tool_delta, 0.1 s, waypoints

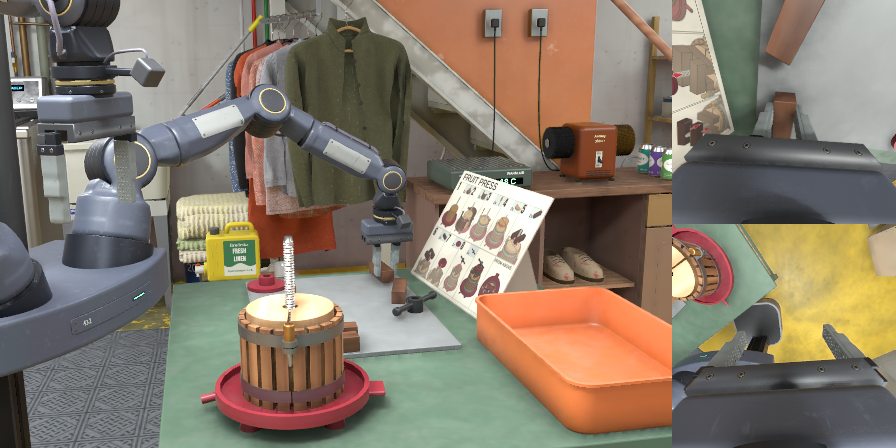R -275 160 860, 0 100 0, -34 0 -94, 110. L 106 493 1727, -3 99 10, -96 -1 -27, 28. Base. Camera 1314, 0 22 98, 100 2 0

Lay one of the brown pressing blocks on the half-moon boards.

R500501500500500500500 L516510467501500501472 B500500500
